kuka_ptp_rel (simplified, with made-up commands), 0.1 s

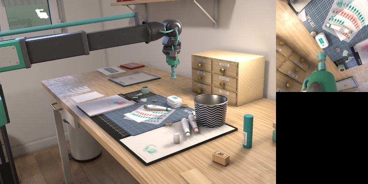R joints -77 93 176 204 0 -92 98, 238 839 126, 0 1 -100, -35 -94 -1, 40. Torso joints 539. Camera 1117 198 415, -84 45 -30, 50 87 -8

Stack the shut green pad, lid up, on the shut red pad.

PTP_REL {A1 0.00, A2 0.45, A3 0.2, A4 0.1, A5 0.00, A6 -0.45, A7 0.00}
